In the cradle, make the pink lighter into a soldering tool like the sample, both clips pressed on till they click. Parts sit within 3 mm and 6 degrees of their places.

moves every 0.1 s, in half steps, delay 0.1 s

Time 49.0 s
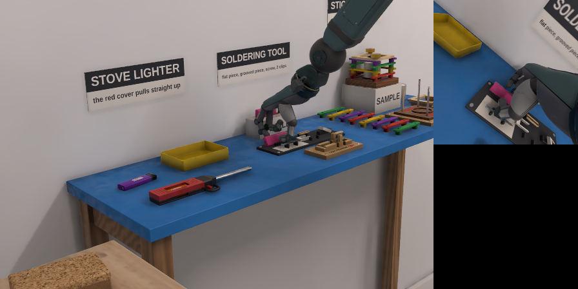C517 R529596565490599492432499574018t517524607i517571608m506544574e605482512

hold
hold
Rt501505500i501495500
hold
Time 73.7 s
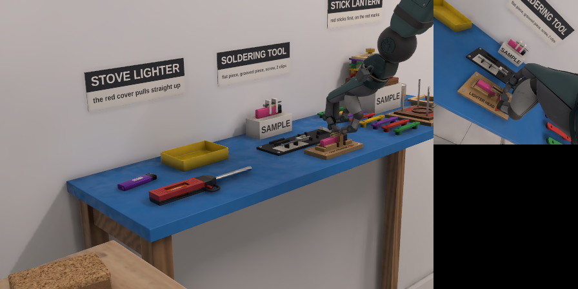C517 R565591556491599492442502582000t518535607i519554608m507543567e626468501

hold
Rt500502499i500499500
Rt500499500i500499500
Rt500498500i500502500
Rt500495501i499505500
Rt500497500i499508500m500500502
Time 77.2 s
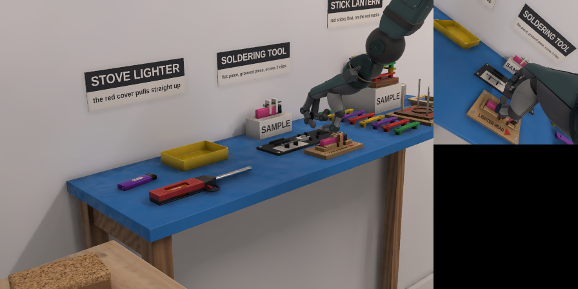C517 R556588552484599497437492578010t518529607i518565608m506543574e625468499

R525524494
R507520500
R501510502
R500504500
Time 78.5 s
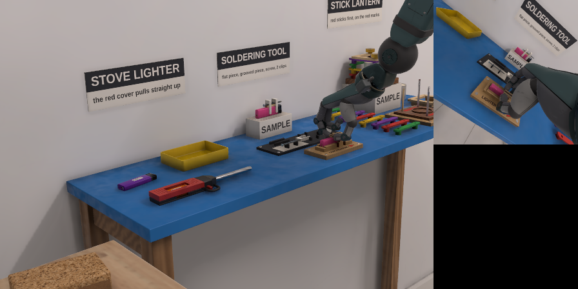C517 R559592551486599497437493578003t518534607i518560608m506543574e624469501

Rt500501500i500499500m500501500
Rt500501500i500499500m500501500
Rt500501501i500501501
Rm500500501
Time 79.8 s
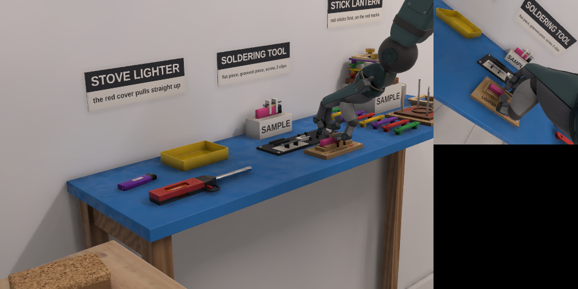C517 R559592551486599497437493578006t517532607i518562608m506544574e624469500

R485472507499500503500
R464474514
R439486523498498504500
R423502528
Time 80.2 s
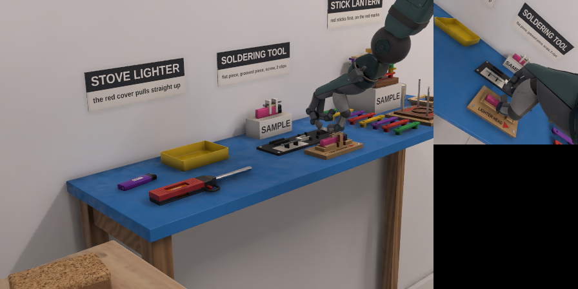C517 R552587554484599496437493577006t517532607i518562608m506544574e623469500

R422512526498498504500
R441516519498500504500
R465518513
R483514506
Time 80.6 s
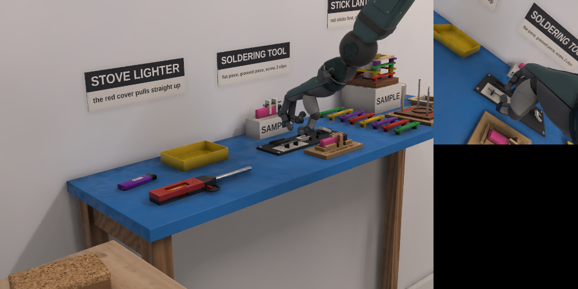C517 R539590559483598494437494577006t517532607i518562608m506544574e614474506

R492508503
hold
hold
hold
R500506500500500500500
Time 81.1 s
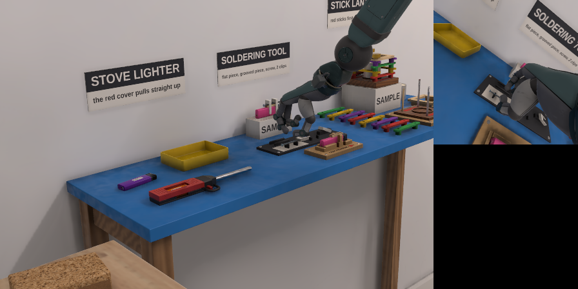C517 R538591559482598494437493577006t517532607i518562608m506544574e613475507

R500512500
R500518500
R502520499502498499500
R502516499
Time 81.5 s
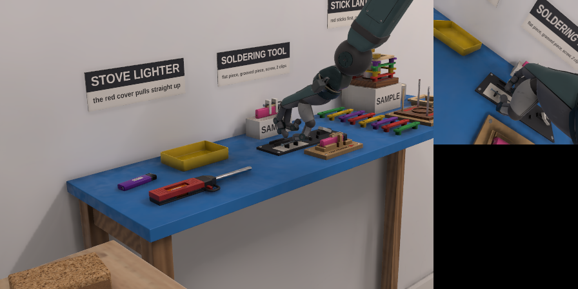C517 R538595559483598494436493577006t517532607i518562608m506544574e611477508

hold
hold
R500500500
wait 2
Rt500505500i501494500
hold
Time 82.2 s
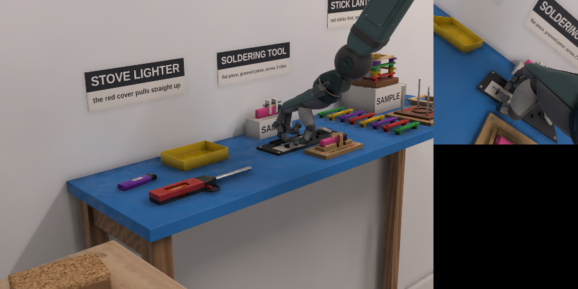C517 R538596559483598495436493576006t517532607i518562608m506544574e610477509

Ri501494500
Ri500494500
Rt500501500i500494499
Rt500501500
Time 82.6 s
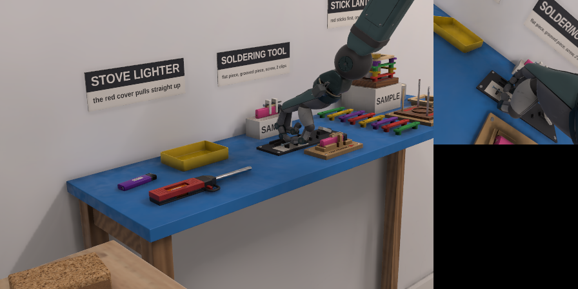C517 R538596559483598495436493576000t517537607i519554609m506543574e610477509

Rt500499499
Rt501502498i501496498m500500497
Rt501503498i501496498
Rm500500497
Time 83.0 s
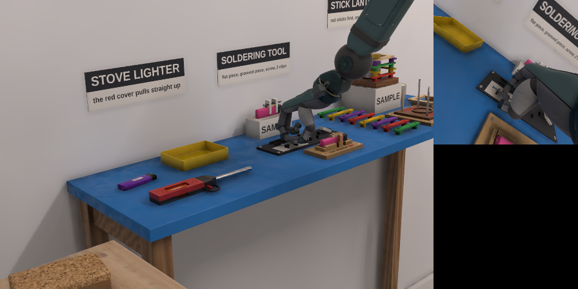C517 R538596559483598495436493576000t518537606i519551608m506543573e610477509

R500498500t500503499m500500497
R500494500m500500497
R500490500i500496498m500500497
R500476500m500500497
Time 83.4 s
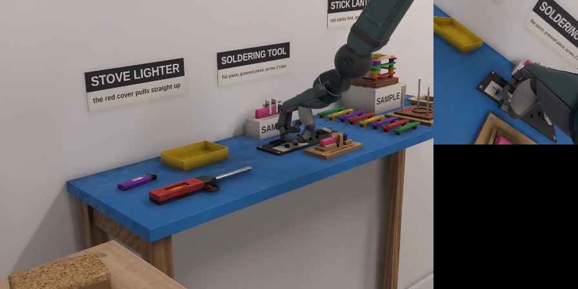C517 R538595559483598495436493576000t518537606i520551608m506544569e611477508

R504462500
R524458497t500504498m500500497
R545462493501502497500
R563478491502502496500
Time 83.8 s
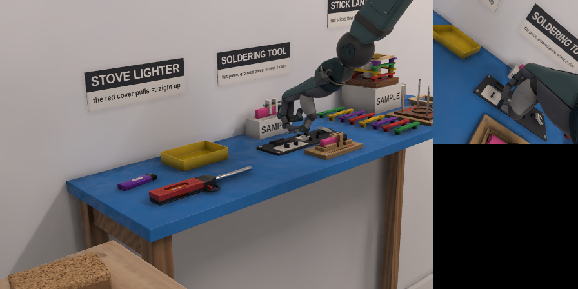C517 R541588558483598495436493577000t518537606i519551608m506544566e618472503

R575492490502504496500
R573500491502504496500
R566502491502504496500
R546506494502502496500
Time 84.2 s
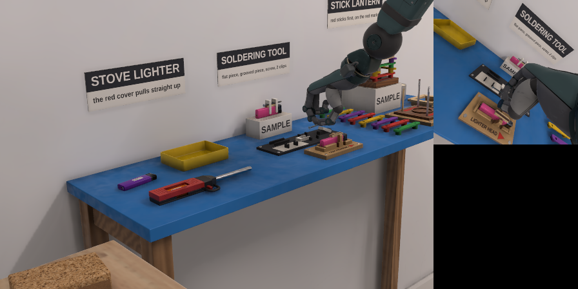C517 R556586556486599498438493578000t518537606i519551608m506544565e626468499

R528508499
R513506501
R504504500
hold
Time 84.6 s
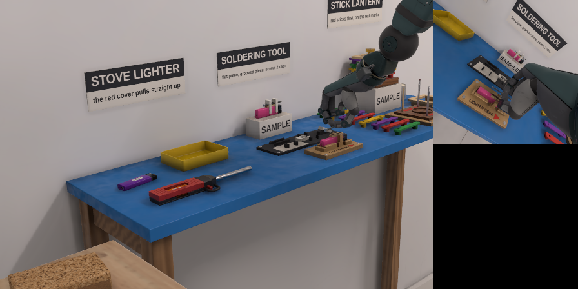C517 R562587556487599499439493579000t518537606i519551608m506544565e627468499

hold
R499500503
hold
hold
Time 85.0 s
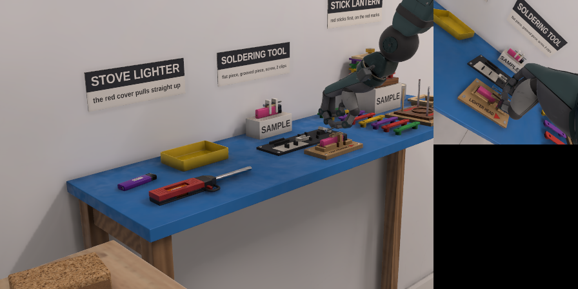C517 R562587556487599499439493579000t518537606i519551608m506544565e627468499

hold
R502500499
R503502498498502501500
R504504495
R506508494499502503500
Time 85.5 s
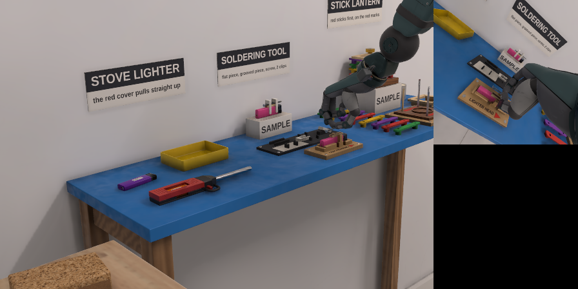C517 R562588556487599498439493579000t518537606i519551608m506544565e627468499

R506510494499502503500
R503510498
hold
R500504500
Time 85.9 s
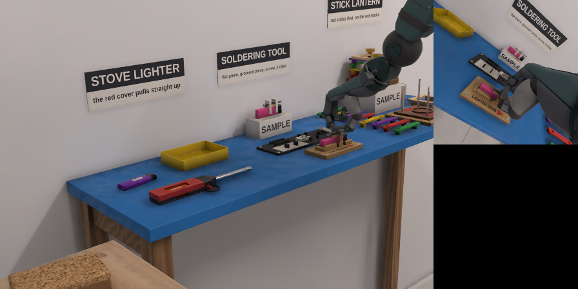C517 R563589555485599498440493580000t518537606i519551608m506544565e627468500

hold
hold
hold
hold
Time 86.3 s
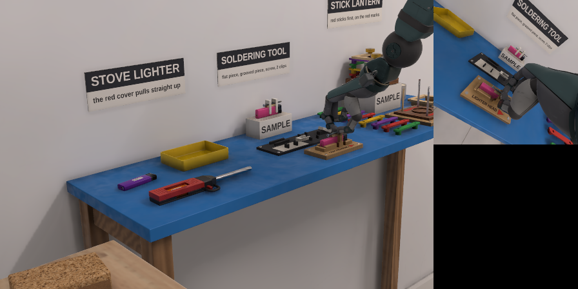C517 R563590555486599498440493580000t518537606i519551608m506544565e626468500

Rt500503499i501497498m500501500
Rt500501499i500499499
Rt500499500i500501500m500499500
Rt500497500i499503500m500499500
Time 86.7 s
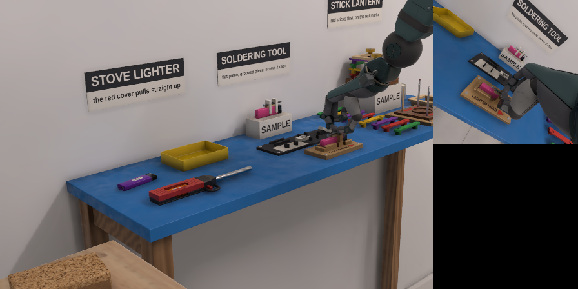C517 R563590555486599498440493580000t518537606i519551608m506544565e626468500

Rt500495500i499505500
Rt499489500i498515500m500500502
Rt500493502m500498504
Rt500497500i499509500m500500506
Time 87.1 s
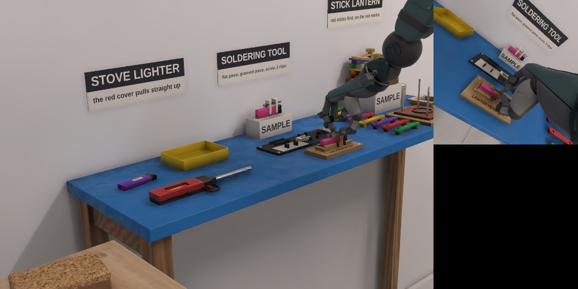C517 R563590555486599498440493580011t517528607i518564608m506543567e626468500

Rm500500506
R501496502m500501505
R499490503
R489484509m500501502
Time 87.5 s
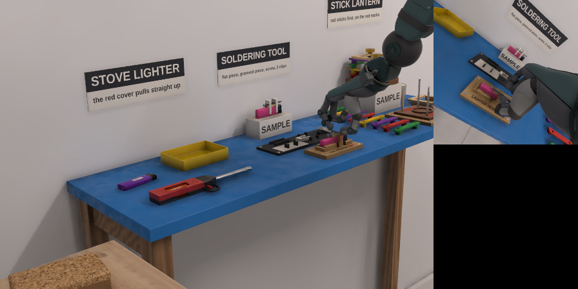C517 R563589555486599498440493580012t518528606i517566608m506543573e627468499

R474482519
R454490536499498498500
R439500549
R435514551497498499500
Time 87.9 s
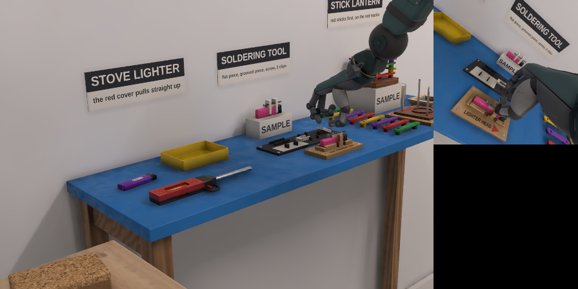C517 R553587562486599497439494579012t518528606i517567608m506544574e622470503

R441524545
R460526530
R480522517
R494514506
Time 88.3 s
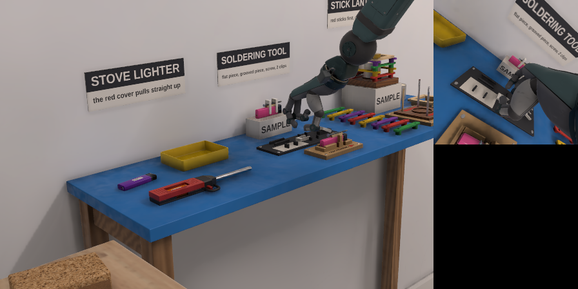C517 R544592569487599496439495579012t518528606i517567608m506544574e614476510

R498506501
R500504500
hold
hold
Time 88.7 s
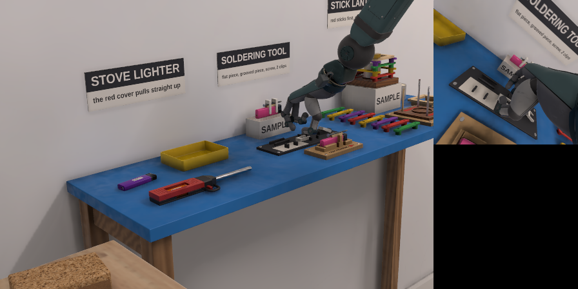C517 R544593569486599496439495579012t518528606i517567608m506544574e613477511

hold
R500502500
R500506500
R500514500
R500522500
R500520500
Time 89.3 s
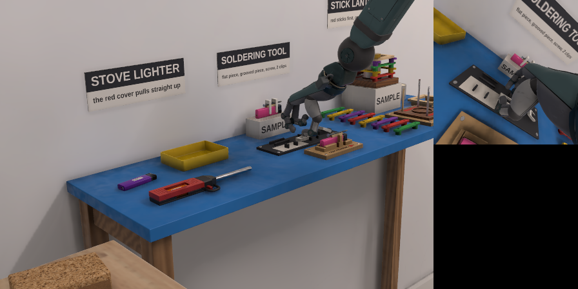C517 R544595569486599496439495579012t518528606i517567608m506544574e612478512

R500514500
R501506502
hold
R500500500
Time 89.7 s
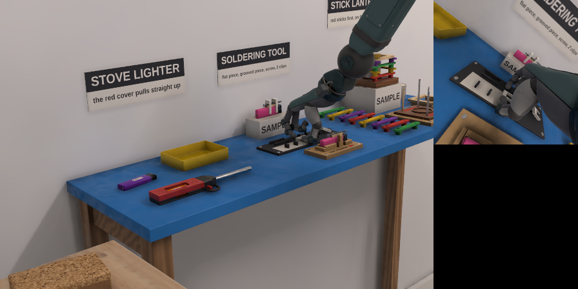C517 R544598569486599496439495579012t518528606i517567608m506544574e611479513

hold
Rt500499501
hold
Rt500504501i501495500
Rt500505500
Ri500495500
Ri500495500
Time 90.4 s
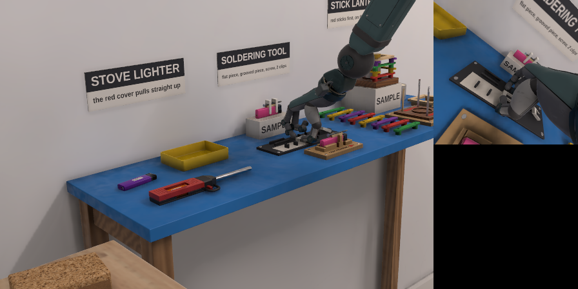C517 R544598569486599496439495579006t518532607i518562608m506544574e611479513

Ri500495500
Rt500497500i500499499
Rt500500499i500498498m500500498
Rm500500497
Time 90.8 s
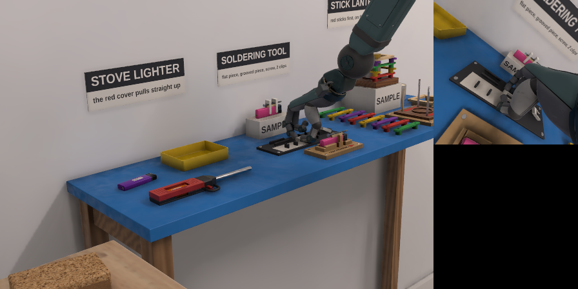C517 R544598569486599496439495579006t517531606i518560608m506544574e611479513

Rt500503499i500497499m500500497
R500498500m500500497
R500494500m500500497
R501484502t501502499m500500497
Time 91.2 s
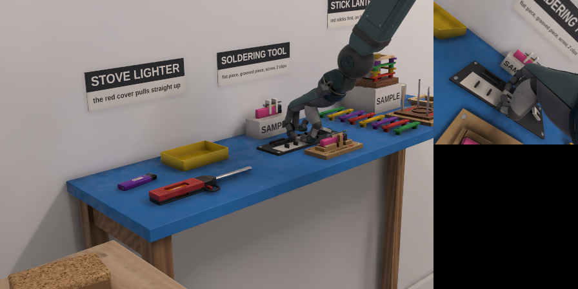C517 R544598569486599496439495579004t517533606i518559608m507544570e611478513

R507476500i501497499m500500497
R523480499500504500500t500502499
R538490500498506501500
R531500500500506500500
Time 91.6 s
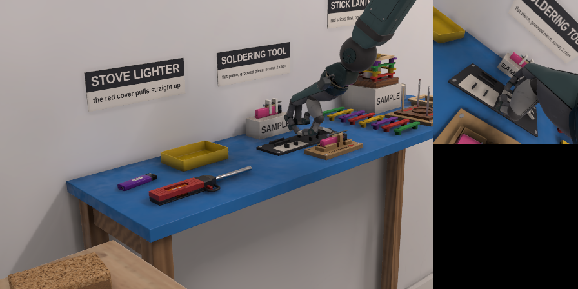C517 R547594569486599497441494580004t518533606i519559608m507544567e615476511

R519506500
R508506502
R503504501
hold
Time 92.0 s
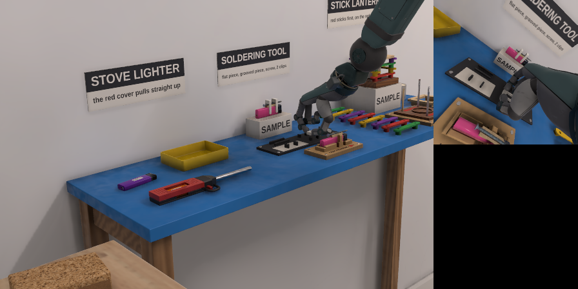C517 R551595569486599497442494581004t518533606i519559608m507544567e616475511

hold
hold
R500502500
R500506500
R500506500
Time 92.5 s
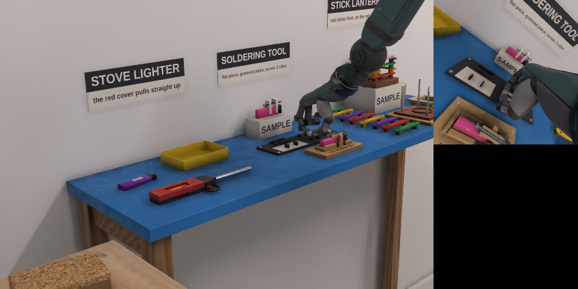C517 R550595569486599497442494581004t518533606i519559608m507544567e615476511

R500506500
R500506500
R500508500
R500508500
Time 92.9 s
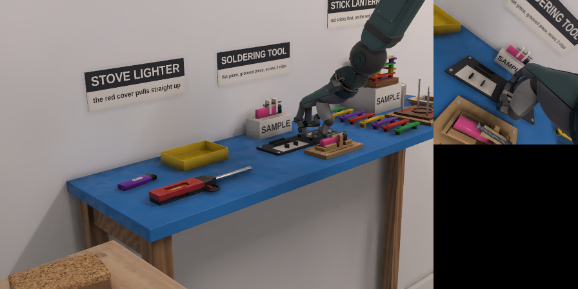C517 R550596569486599497442494581003t518533606i519559608m507544567e615476512

hold
hold
R500500500
R500492500
